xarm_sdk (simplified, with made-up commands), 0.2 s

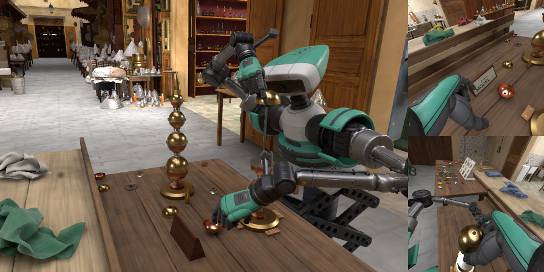R 387 118 428, -34 29 -90, 65 76 0, 47, tips 16 4 125, 15 87 126, 6 45 63, -10 43 56, -22 42 51. L 561 233 111, -15 -39 -91, -94 35 0, 50, tips 15 -2 125, 15 -91 126, 7 -44 74, -10 -40 66, -21 -39 59. Base. Camera 950 877 578, -41 -87 -29, -91 42 2
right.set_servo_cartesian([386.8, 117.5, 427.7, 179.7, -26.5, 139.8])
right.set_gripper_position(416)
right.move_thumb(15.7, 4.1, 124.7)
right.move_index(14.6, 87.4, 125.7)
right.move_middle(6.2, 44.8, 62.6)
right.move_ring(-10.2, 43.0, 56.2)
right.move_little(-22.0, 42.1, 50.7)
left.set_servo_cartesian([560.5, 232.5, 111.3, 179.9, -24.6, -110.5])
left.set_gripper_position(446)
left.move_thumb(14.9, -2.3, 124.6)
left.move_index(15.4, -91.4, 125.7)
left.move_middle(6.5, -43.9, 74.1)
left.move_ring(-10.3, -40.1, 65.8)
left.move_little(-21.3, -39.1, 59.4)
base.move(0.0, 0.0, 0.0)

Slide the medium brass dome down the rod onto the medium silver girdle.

right.set_servo_cartesian([387.5, 116.7, 411.3, 179.7, -26.5, 139.8])
right.set_gripper_position(280)
right.move_thumb(16.6, 19.1, 124.6)
right.move_index(15.7, 72.6, 125.0)
right.move_middle(6.2, 44.8, 62.7)
right.move_ring(-10.6, 42.5, 56.0)
right.move_little(-21.7, 42.1, 50.6)
left.set_servo_cartesian([560.5, 232.3, 111.8, 179.9, -24.6, -110.5])
left.set_gripper_position(445)
left.move_thumb(15.0, -2.4, 124.7)
left.move_index(15.5, -91.6, 125.7)
left.move_middle(6.6, -43.9, 74.2)
left.move_ring(-10.4, -40.3, 65.9)
left.move_little(-21.7, -39.6, 59.0)
base.move(0.1, 0.1, 0.0)
